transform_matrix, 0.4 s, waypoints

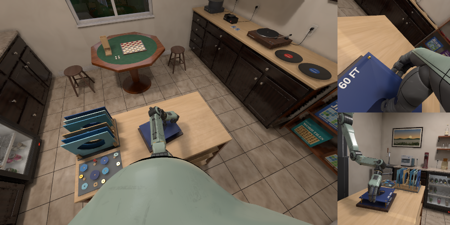R 660 -107 72, -5 -4 -100, 41 -91 1, 71, tips 18 12 149, 31 102 150, 8 101 150, -14 52 67. Base. Camera 103 -11 974, 59 -9 -81, -15 -99 0
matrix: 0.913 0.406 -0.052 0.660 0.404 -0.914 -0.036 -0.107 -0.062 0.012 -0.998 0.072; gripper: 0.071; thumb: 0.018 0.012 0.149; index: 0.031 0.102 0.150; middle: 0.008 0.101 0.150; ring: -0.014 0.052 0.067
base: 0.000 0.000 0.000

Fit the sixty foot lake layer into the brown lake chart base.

matrix: 0.913 0.405 -0.050 0.660 0.404 -0.914 -0.042 -0.107 -0.062 0.018 -0.998 0.046; gripper: 0.056; thumb: 0.021 0.054 0.140; index: 0.029 0.079 0.147; middle: 0.007 0.081 0.146
